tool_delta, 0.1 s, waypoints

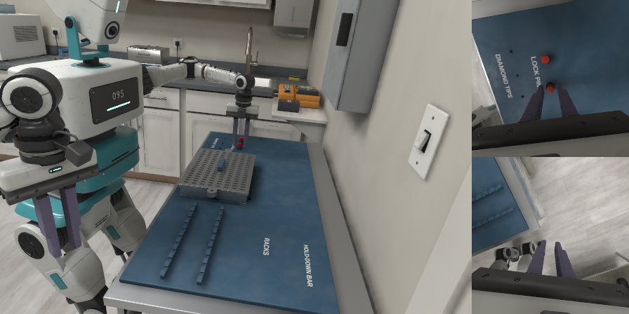R -266 374 411, 0 100 0, -63 0 -78, 22. L 53 490 1208, 0 100 0, 99 0 -14, 32. Base. Camera 533, 3 42 91, 100 -7 0

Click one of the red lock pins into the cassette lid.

R500500500500500500500 L500500500499500500468 B500500500
